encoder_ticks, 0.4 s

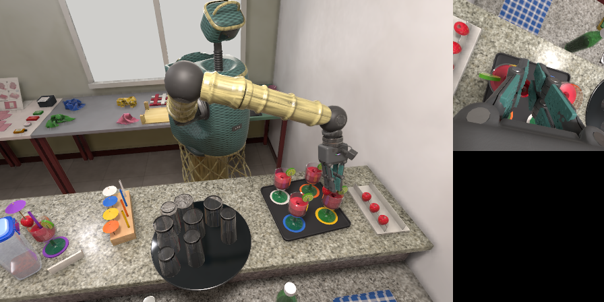R joints 131 20 56 102 -78 -69 92, 780 -16 1308, 37 -14 -92, -35 -94 0, 12. Torso joints 809. Base. Camera 1094 -667 1954, -66 44 -61, 57 82 -2
3540,2281,2684,3205,1157,1267,3096,12,809,0,0,2048

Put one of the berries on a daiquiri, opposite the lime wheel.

3533,2277,2672,3212,1147,1283,3107,12,809,0,0,2048
